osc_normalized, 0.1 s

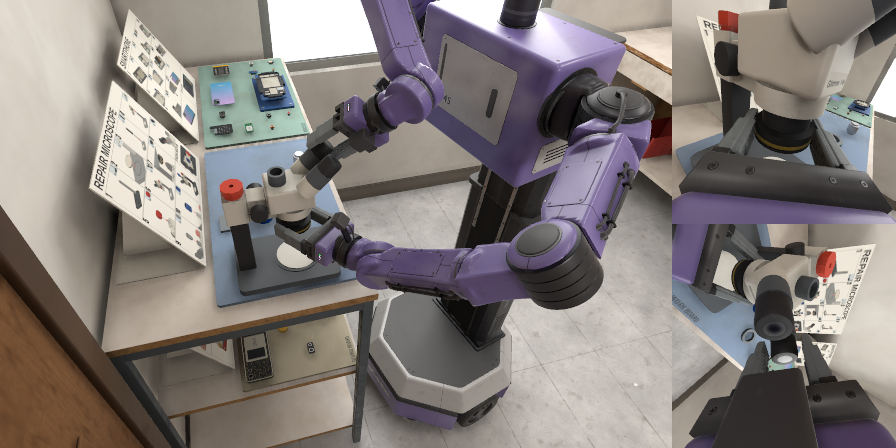R 417 -62 1118, 53 -55 -65, 69 -16 70, 48. L 496 -53 970, 42 -91 0, -91 -42 0, 71. Base. Camera 739 575 1607, -34 -63 -70, -88 48 0

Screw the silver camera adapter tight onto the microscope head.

[-0.035, 0.034, 0.043, 0.000, 0.000, 0.000, -0.03, 0.000, 0.000, 0.000, 0.000, 0.000, 0.000, -0.31, 0.000, 0.000, 0.000]
